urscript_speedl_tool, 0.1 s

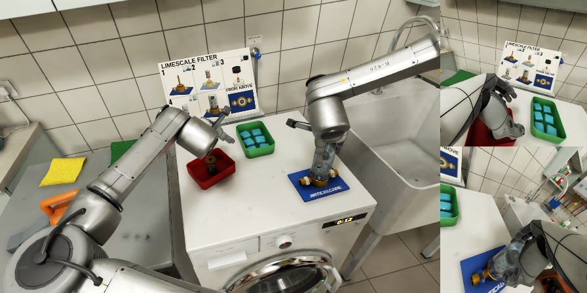R 263 535 530, 1 100 -1, 62 0 79, 63, tips 12 11 134, 25 90 135, 7 90 136, -12 90 132. L -38 479 601, 52 73 45, 65 0 -76, 60, tips 12 -13 134, 25 -89 136, 7 -89 135, -11 -89 132. Base. Camera 663, -7 66 75, 99 10 0

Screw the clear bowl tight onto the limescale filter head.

speedl(in_tool([0.000, 0.000, 0.000, -0.07, 0.03, -2.02]), a=5) # right
rq_move(105) # right
set_thumb([0.002, 0.023, 0.000]) # right
set_index([0.000, -0.011, 0.000]) # right
set_middle([0.000, -0.026, 0.000]) # right
set_ring([0.000, -0.012, 0.000]) # right
speedl(in_tool([0.000, 0.000, 0.000, 0.00, 0.00, 0.00]), a=5) # left
rq_move(109) # left
set_thumb([0.000, 0.000, 0.000]) # left
set_index([0.000, 0.000, 0.000]) # left
set_middle([0.000, 0.000, 0.000]) # left
set_ring([0.000, 0.000, 0.000]) # left
set_base([0.000, 0.000, 0.00])
